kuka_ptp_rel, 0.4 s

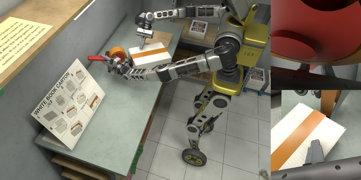R joints 67 22 -71 57 106 -67 -68, 564 -36 150, -1 67 -74, 100 1 0, 0. L joints 61 16 -96 32 -83 -42 68, 743 194 173, 97 -18 18, 21 18 -96, 22. Torso joints 477. Base. Camera 130 1109 1082, 26 -61 -75, -92 -39 0

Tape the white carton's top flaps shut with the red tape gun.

R: PTP_REL {A1 -0.07, A2 -0.11, A3 0.00, A4 -0.26, A5 0.02, A6 0.01, A7 -0.19}
R: GRIP(0.1)
L: PTP_REL {A1 2.32, A2 5.96, A3 -2.57, A4 15.67, A5 -1.13, A6 -14.11, A7 -23.52}
L: GRIP(0.0)
SET_torso({t1 0.9})
